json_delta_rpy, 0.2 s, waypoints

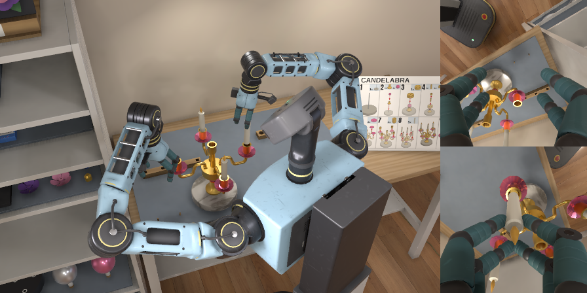R 416 -140 323, 10 11 -99, -60 80 2, 14, tips 19 -14 130, 19 16 131, -19 6 127, -19 -6 127. L 383 221 359, 6 -9 -99, 81 58 0, 65, tips 18 40 131, 19 -41 131, -19 -40 131, -19 40 131. Base. Camera -432 656 1285, 57 -47 -68, -65 -76 -3

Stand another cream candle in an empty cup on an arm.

{"right": {"position": {"x": -0.8, "y": -1.3, "z": -10.7}, "rotation": {"roll": -0.3, "pitch": 0.1, "yaw": 0.2}, "grip": 0.00, "thumb": {"thumb_x": 0.0, "thumb_y": 11.6, "thumb_z": -4.7}, "index": {"index_x": 0.0, "index_y": -19.4, "index_z": -8.0}, "middle": {"middle_x": 0.0, "middle_y": -8.3, "middle_z": -4.5}, "ring": {"ring_x": 0.0, "ring_y": 8.5, "ring_z": -4.5}}, "left": {"position": {"x": 0.1, "y": 0.1, "z": -0.1}, "rotation": {"roll": 0.2, "pitch": 0.1, "yaw": -0.7}, "grip": 0.59, "thumb": {"thumb_x": 0.4, "thumb_y": 0.4, "thumb_z": -0.1}, "index": {"index_x": 0.0, "index_y": -0.9, "index_z": 0.0}, "middle": {"middle_x": 0.0, "middle_y": 0.3, "middle_z": 0.0}, "ring": {"ring_x": 0.0, "ring_y": -0.2, "ring_z": 0.0}}, "base": {"forward": -0.2, "left": 0.7, "turn_left": 0.0}}
